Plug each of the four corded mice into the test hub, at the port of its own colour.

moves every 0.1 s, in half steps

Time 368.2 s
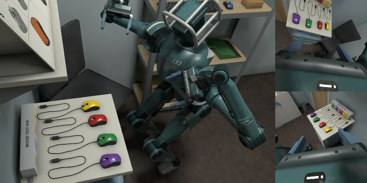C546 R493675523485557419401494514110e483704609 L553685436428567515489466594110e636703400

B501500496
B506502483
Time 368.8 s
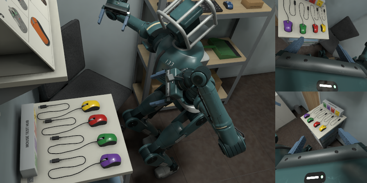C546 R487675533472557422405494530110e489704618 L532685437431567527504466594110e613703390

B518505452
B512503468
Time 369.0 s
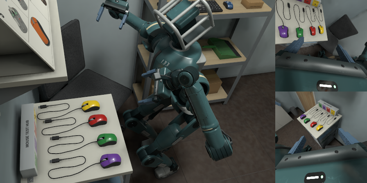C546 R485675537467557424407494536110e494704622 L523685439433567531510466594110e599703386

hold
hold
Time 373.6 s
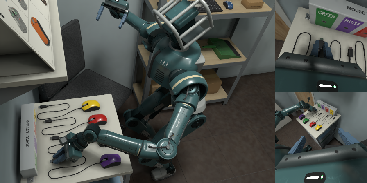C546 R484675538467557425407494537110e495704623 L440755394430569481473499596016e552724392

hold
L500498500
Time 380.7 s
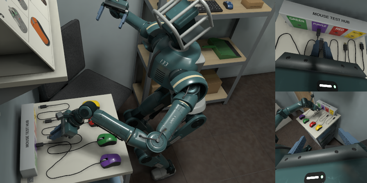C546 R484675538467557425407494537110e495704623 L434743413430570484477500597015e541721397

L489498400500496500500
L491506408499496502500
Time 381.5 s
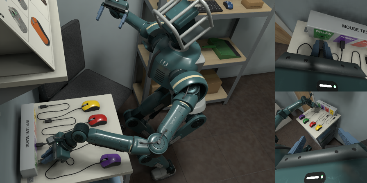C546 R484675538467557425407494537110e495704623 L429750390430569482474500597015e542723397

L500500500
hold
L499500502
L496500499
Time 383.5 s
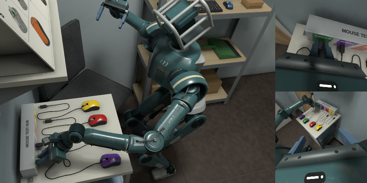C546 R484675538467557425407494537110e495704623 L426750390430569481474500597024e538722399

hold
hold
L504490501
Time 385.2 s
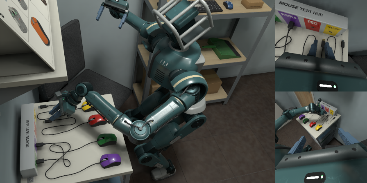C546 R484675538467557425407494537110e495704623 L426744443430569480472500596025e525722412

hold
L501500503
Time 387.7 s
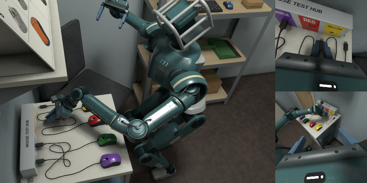C546 R484675538467557425407494537110e495704623 L422750440430569480472500596015e524724414

L500492437
L492500445500502500500
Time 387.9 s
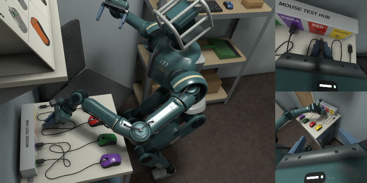C546 R484675538467557425407494537110e495704623 L422749434430569481473500596015e527724411

L484504467
L484502484
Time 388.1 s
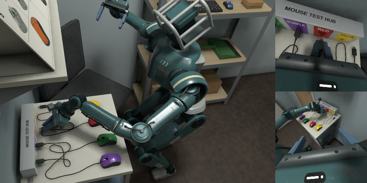C546 R484675538467557425407494537110e495704623 L420749429430569481474500596015e527724410

L491500496
hold
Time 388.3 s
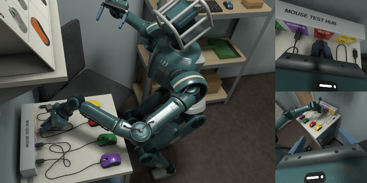C546 R484675538467557425407494537110e495704623 L419749429430569481474500596015e526723411

hold
hold
L496500499
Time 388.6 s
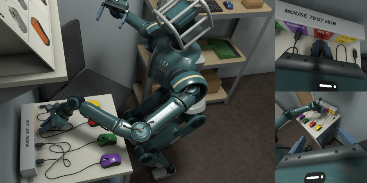C546 R484675538467557425407494537110e495704623 L419749429430569481474500596015e526723411

L491500499
L488500496499502502500
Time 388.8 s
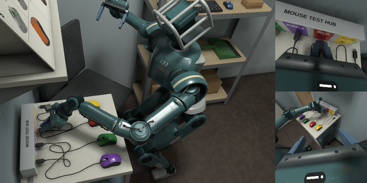C546 R484675538467557425407494537110e495704623 L418749429430569481474500596015e526723411

L485500494
L483500496
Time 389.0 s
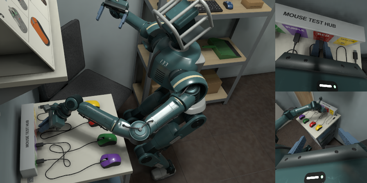C546 R485675538467557425407494537110e495704623 L417749428429568481474500597015e525723412

L482500495
L479500495
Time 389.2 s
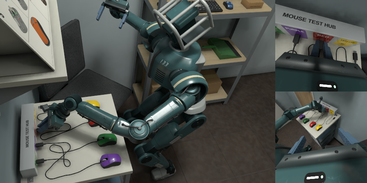C546 R485675538467557425407494537110e495704623 L416749428430569481474500597015e524723413

L477500494
L482500495
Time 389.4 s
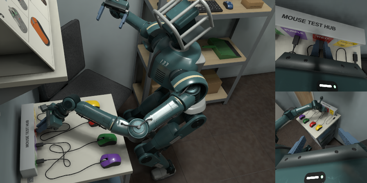C546 R485675538466557425407494537110e495704623 L415749428431570481474500597015e523722414

L486500495
L494500498499500504500
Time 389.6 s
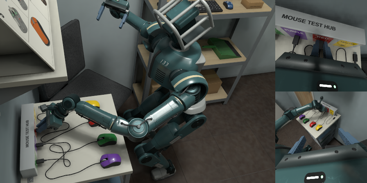C546 R485675538466557425407494537110e495704623 L415749428431570481474500597015e523722414

L500500500
L502500501
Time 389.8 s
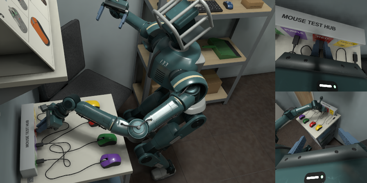C546 R484675538467557425407494537110e495704623 L415749428430569481474500597015e524723413

L502500501
hold
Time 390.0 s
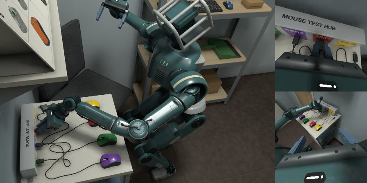C546 R484675538467557425407494537110e495704623 L415749428430568481474500597015e524723413

hold
L502500501500500500510
hold
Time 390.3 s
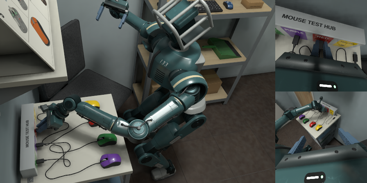C546 R484675538467557425407494537110e495704623 L415749428430568481474500597018e524723413

hold
hold
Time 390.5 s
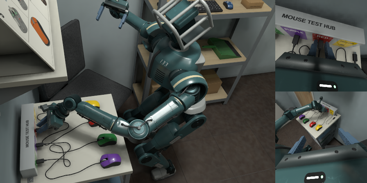C546 R484675538467557425407494537110e495704623 L416749428430568481474500597025e524723413

L502490501
L507470507
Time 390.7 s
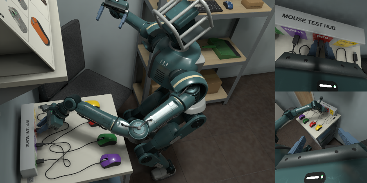C546 R484675538467557425407494537110e495704623 L416749428430568481474500597025e524723413

L507462532
L505472567
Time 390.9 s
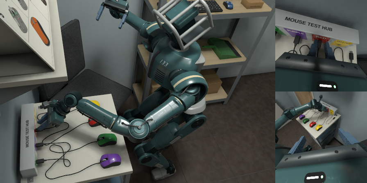C546 R485675538467557425407494537110e495704623 L417745431430568481474500597025e524721413

L500486595e470488535
L496498607500498500500e468492546
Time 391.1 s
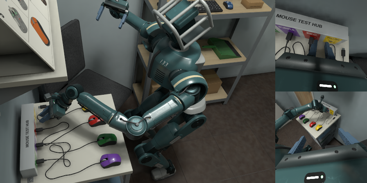C546 R484675538467557425407494537110e495704623 L417743441430568481474500597025e521720417

L495504606499498502500
L494506603499498502500
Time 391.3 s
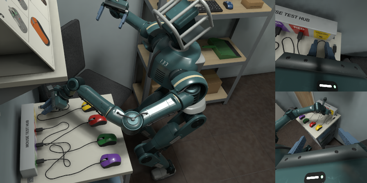C546 R484675538467557425407494537110e495704624 L416743452429568480473500596025e517720423

L496506587
L497502564502498501500
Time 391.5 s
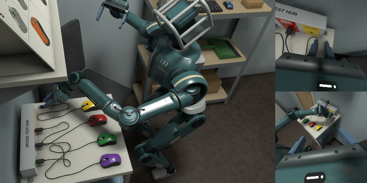C546 R484675538467557425407494537110e495704624 L416744462429567479473500596025e514720429

L499502536
L499502516
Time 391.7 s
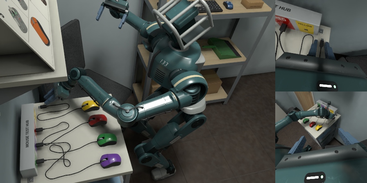C546 R484675538467557425407494537110e495704624 L416744466429567479472500596025e513720432

hold
hold
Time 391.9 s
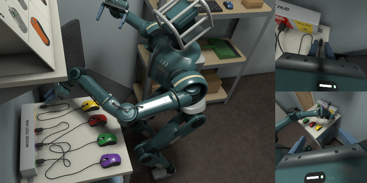C546 R484675538467557425407494537110e495704624 L416744467429567479472500596025e512720432

hold
L491512499
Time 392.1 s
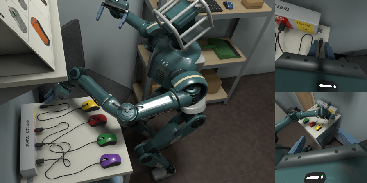C546 R484675538467557425407494537110e495704624 L415744467429567479472500596025e512720432

L481526499
L477538498
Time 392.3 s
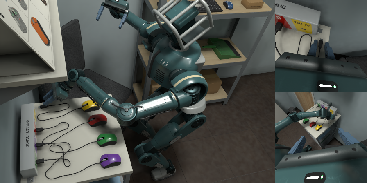C546 R484675538467557425407494537110e495704624 L413748467429568479472500596025e512721433

L477540498
L484538499
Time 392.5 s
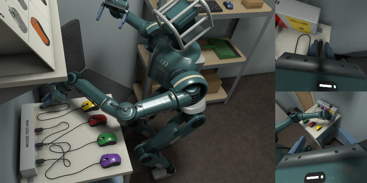C546 R484675538467557425407494537110e495704624 L411752466429568479472500596025e511722435

L493530500
L497516501
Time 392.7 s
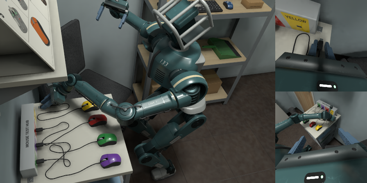C546 R484675538467557425407494537110e495704624 L410755467429567479472500596025e511724436

hold
hold
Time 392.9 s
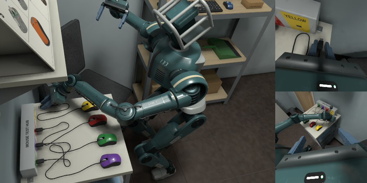C546 R484675538467557425407494537110e495704624 L410755467429567479472500596025e511724437

L502500501500500500475
hold
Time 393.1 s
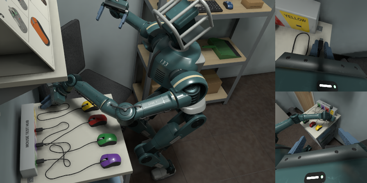C546 R484675538467557425407494537110e495704624 L410755467429567479472500596016e511724437

hold
hold
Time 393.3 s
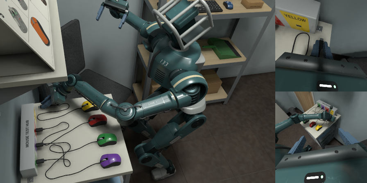C546 R484675538467557425407494537110e495704624 L410755467429567479472500596015e511724437

L499498497
L501484496
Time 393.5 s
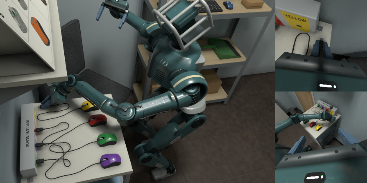C546 R484675538467557425407494537110e495704624 L410755466429567479472500596015e511724436

L504470491
L512468469
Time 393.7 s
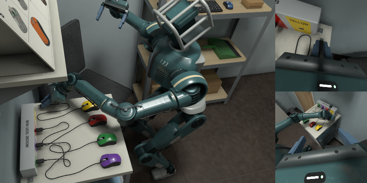C546 R484675538467557425407494537110e495704624 L411751465429567479472500596015e512723435

L519476445500502500500
L522488430
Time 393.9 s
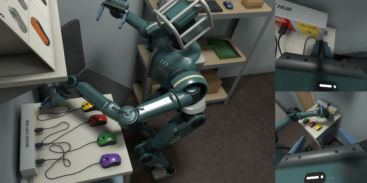C546 R484675538467557425407494537110e495704624 L413749458429567480473500596015e514722430

L518498432500502500500
L507504449500502500500
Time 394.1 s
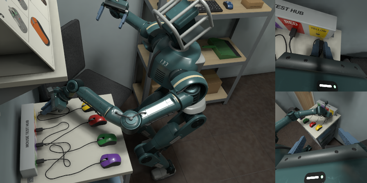C546 R484675538467557425407494537110e495704624 L415749451429567480473500596015e517722424

L497502466
L496502485
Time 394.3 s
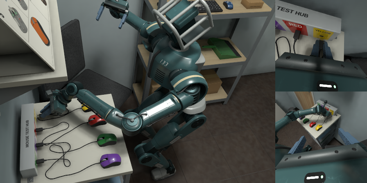C546 R484675538467557425407494537110e495704624 L414749448429567481474500596015e518723422

L498500496
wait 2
L496500499
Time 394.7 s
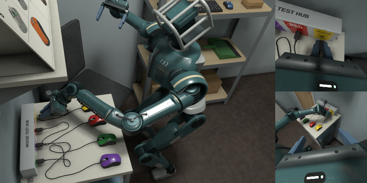C546 R484675538467557425407494537110e495704624 L414749448429567481473500596015e518723422

L492500497
L488500496
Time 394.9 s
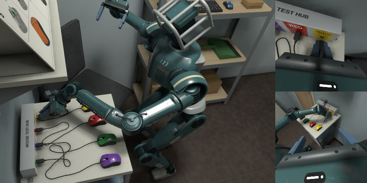C546 R484675538467557425407494537110e495704624 L413750448429567481474500596015e518723423

L486500495
L483498496
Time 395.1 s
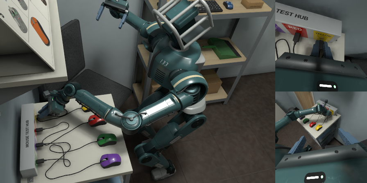C546 R485675538467557425407494537110e495704624 L412750448429568481474500596015e517722424

L482500495
L477500494499500502500
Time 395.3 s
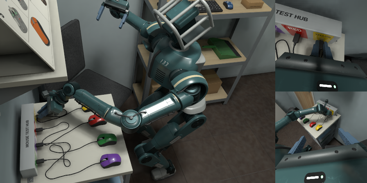C546 R485675538466557425407494537110e495704624 L411749447430568481473500596015e516722425

L476500493
hold
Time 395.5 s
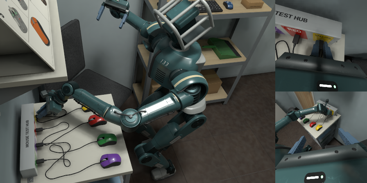C546 R485675538466557425407494537110e495704624 L410749447430569480473500596015e516721426

hold
L492500497
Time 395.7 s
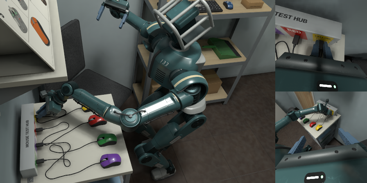C546 R485675538466557425407494537110e495704624 L410749447430569480473500596015e515721426

L500500500
L503500499
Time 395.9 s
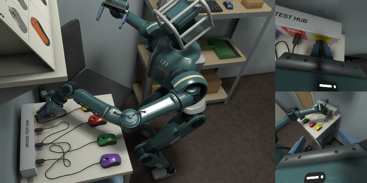C546 R484675538467557425407494537110e495704624 L410750447430568480474500596015e516722425

hold
hold
